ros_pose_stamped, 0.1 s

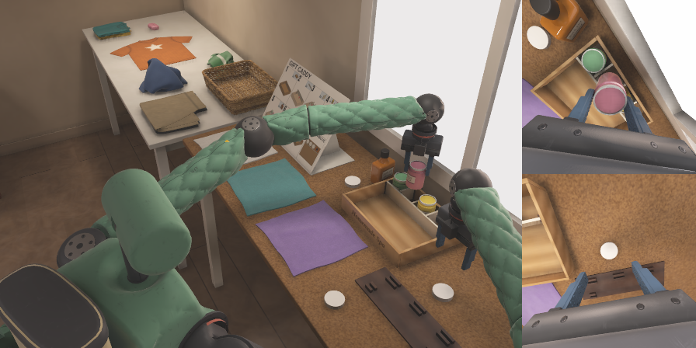R 677 -431 153, 0 0 -100, -40 -92 0, 79. L 951 -201 156, 0 0 -100, 28 -96 0, 53. Base. Camera -282 -662 1057, 60 54 -59, 65 -76 -4
right_pose: {position: {x: 0.6767, y: -0.4306, z: 0.1529}, orientation: {x: -0.979, y: 0.203, z: 0.001, w: 0.000}}
right_gripper: {position: 0.0788}
left_pose: {position: {x: 0.9510, y: -0.2008, z: 0.1557}, orientation: {x: -0.990, y: -0.141, z: 0.001, w: 0.000}}
left_gripper: {position: 0.0527}
base: {forward: 0.0000, left: 0.0000, turn_left: 0.000}

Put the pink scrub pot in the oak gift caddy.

right_pose: {position: {x: 0.6768, y: -0.4298, z: 0.1534}, orientation: {x: -0.979, y: 0.203, z: 0.000, w: 0.000}}
left_pose: {position: {x: 0.9531, y: -0.2010, z: 0.1395}, orientation: {x: -0.990, y: -0.143, z: -0.002, w: 0.000}}
left_gripper: {position: 0.0428}
